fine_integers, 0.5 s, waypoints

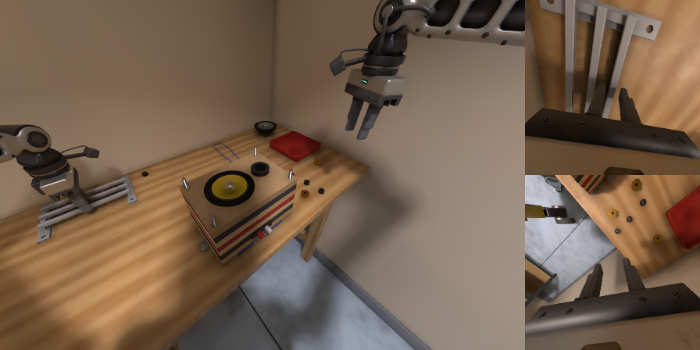R 519 -228 1114, 0 0 -100, 97 23 0, 37. L 460 512 912, 0 0 -100, -76 -64 0, 25. Base. Head 0 40. Camera 125 0 1303, 77 0 -64, 0 -100 0
51949,-22827,111430,-19515,-24602,-67,3659,46022,51200,91195,28455,-13219,-34,2475,0,0,0,-17,6996

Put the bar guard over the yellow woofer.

51928,-22850,111460,-19514,-24601,-70,3659,46102,51213,90041,28476,-13227,11,2475,-1,4,3,-19,6996
